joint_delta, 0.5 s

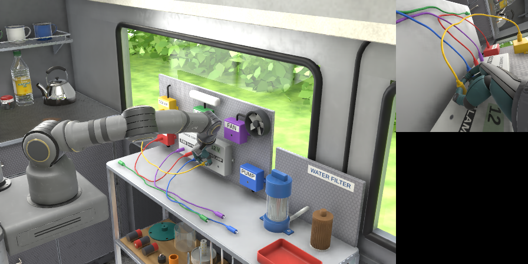R joints 47 74 65 74 -36 49 -96, 598 -13 55, 35 -12 -93, -3 99 -14, 2, tips 15 28 90, 16 48 92, 6 38 52. Torso joints 579. Base. Camera -295 -1134 747, 57 74 -37, 79 -61 -1

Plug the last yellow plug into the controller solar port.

R502499500502500500501508t500493501i500507499m500500502 B500500500
